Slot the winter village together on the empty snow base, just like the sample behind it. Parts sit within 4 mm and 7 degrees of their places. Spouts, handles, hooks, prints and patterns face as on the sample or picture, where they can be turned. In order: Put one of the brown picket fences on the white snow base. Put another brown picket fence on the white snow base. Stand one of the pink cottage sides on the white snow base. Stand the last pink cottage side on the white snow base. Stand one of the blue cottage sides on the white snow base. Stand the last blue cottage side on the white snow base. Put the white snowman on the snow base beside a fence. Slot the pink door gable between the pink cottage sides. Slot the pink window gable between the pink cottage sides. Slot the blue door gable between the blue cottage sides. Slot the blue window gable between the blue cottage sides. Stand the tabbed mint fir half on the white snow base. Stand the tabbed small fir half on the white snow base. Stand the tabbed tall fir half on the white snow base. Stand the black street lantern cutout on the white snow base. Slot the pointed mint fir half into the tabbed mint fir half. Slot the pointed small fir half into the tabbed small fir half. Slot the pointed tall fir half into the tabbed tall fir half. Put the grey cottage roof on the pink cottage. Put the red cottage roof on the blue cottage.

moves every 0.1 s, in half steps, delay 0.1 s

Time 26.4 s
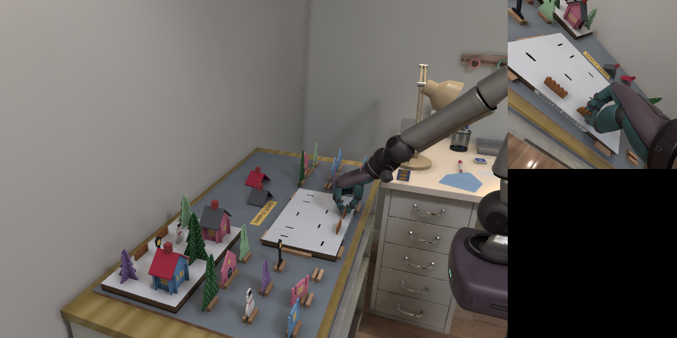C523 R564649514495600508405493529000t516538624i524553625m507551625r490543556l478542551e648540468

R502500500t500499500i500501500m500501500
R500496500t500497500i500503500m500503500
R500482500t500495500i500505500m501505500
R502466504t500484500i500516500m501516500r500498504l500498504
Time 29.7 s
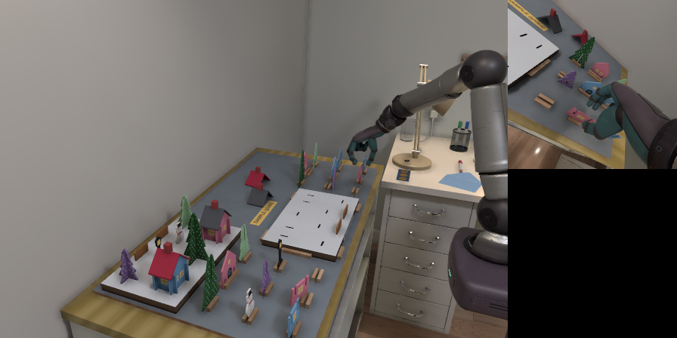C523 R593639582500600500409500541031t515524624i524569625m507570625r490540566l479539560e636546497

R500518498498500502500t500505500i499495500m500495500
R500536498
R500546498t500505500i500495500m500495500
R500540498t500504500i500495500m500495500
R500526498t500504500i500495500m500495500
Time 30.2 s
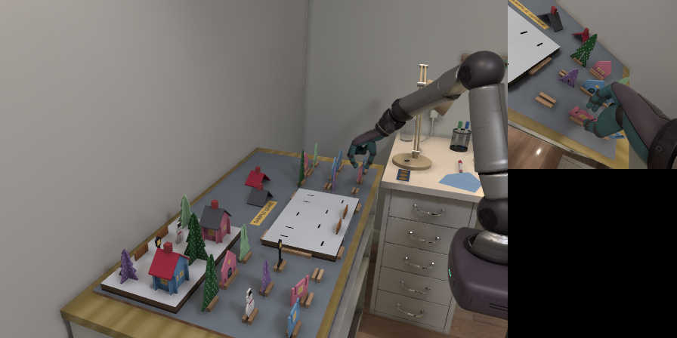C523 R593643582500600499409500541021t515529624i524565625m507565625r490540566l479539560e636547499

Rt500504500i500495500m500495500
Rt500504500i500495500m500495500
Rt500504500i500495500m500495500
Rt500504500i500495500m500494500
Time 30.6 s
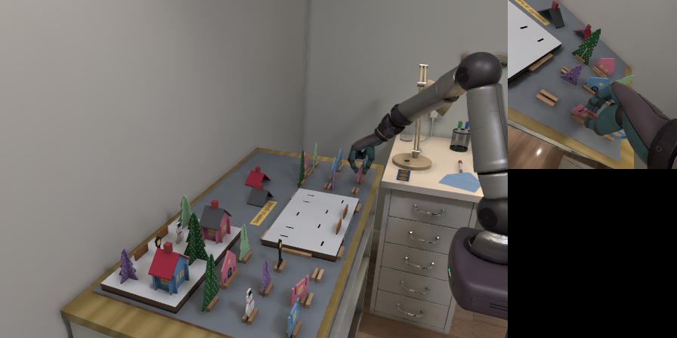C523 R593646582500600499409500541010t515533624i524559625m507559626r490540566l479539560e635548501

Rt500505500i500494500m500494500
Rt500505500i500495500m500495500
Rt500501499i500499499m500499499
Rt501508497i499497498m499497498r500500499l500500499
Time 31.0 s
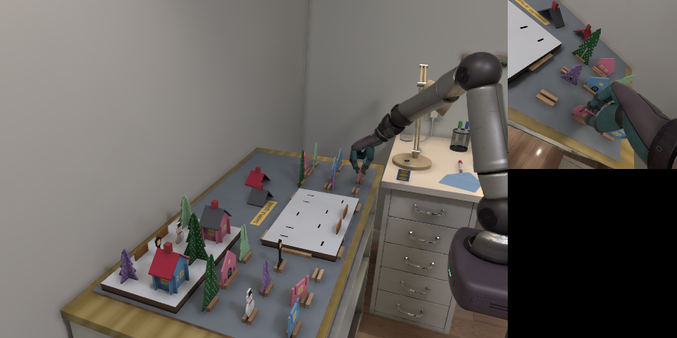C523 R593646582500600499409500541002t515537625i524553626m507553626r490540566l479539560e635548501

R502496498t501515494i498494497m499494496r500500497l500500497
R502482498t502518494i498492497m499492496l501500497
R502464496502498500500t502516494r500500497
R492442486502486500500m499492496r500500497l501501497
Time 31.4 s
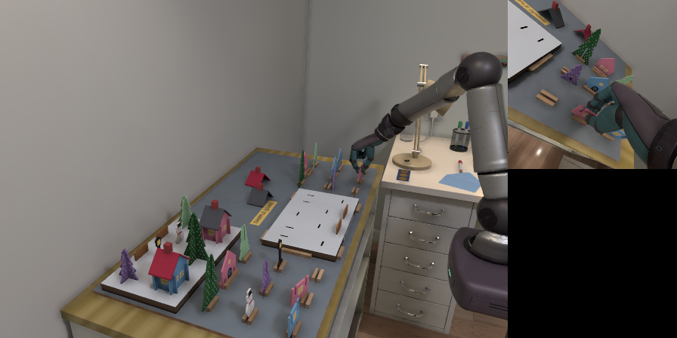C523 R593646582500600499409500541000t515538624i524553625m506553625r490540564l479539557e636548501

R479428469502474500500
R456430443500462500500r500500497l500500498
R435442416500454502500r500500497l500500498
R419460395500450502500
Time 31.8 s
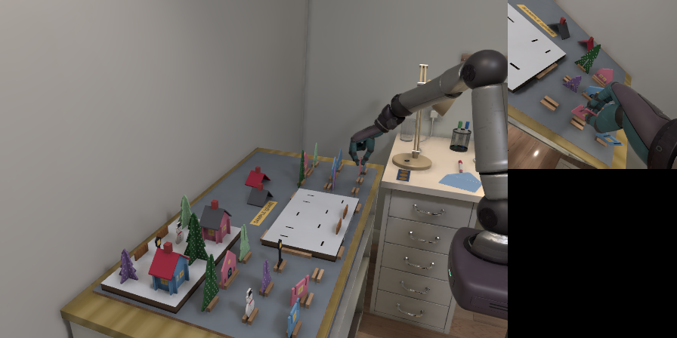C523 R590637578500600500405499531000t515539624i524553625m506553625r491540560l479540554e637546496

R410474383500450502500
R406484379500448502500r499501498l500501498
R406492377500450502500
R404496377500448502500
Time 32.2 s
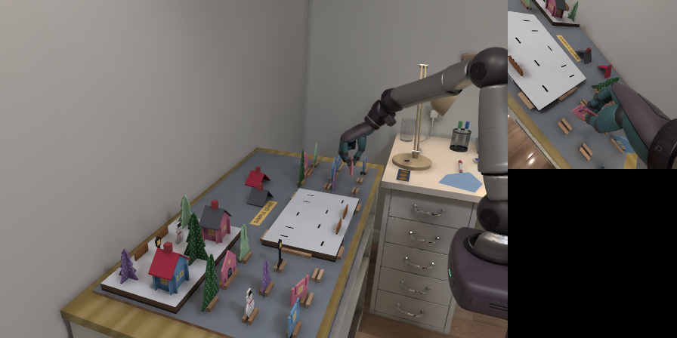C523 R577632562499600500400499505000t515539624i524553625m506553625r490540558l479540552e637544490

R404500377498450502500r500502499l500501499
R406502377498450502500
R406502379498450502500
R406502377498450502500
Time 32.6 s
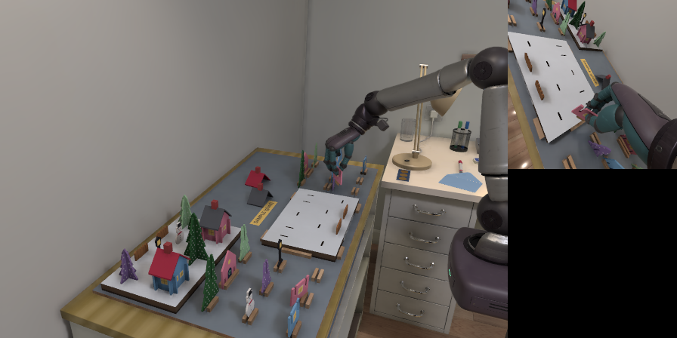C523 R562631543498600500403498478000t515539624i524553625m506553625r490542556l478542551e636543488

R404502377498450504500
R404502377498450504500
R406502379498450504500
R406504379500448502500
